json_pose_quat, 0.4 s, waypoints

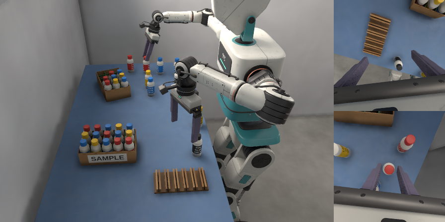R 481 -527 110, 30 7 -95, 24 -97 0, 46. L 361 300 214, 0 0 -100, 42 -91 0, 128. Base. Camera 501 1133 919, -7 -80 -60, -100 9 0
{"right": {"position": [0.481, -0.527, 0.110], "rotation": [0.018, -0.980, -0.119, -0.157], "gripper": 0.046}, "left": {"position": [0.361, 0.300, 0.214], "rotation": [0.001, 0.976, 0.217, 0.000], "gripper": 0.128}, "base": [0.000, 0.000, 0.000]}

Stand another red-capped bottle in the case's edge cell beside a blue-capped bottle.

{"right": {"rotation": [0.018, -0.980, -0.119, -0.158], "gripper": 0.006}}
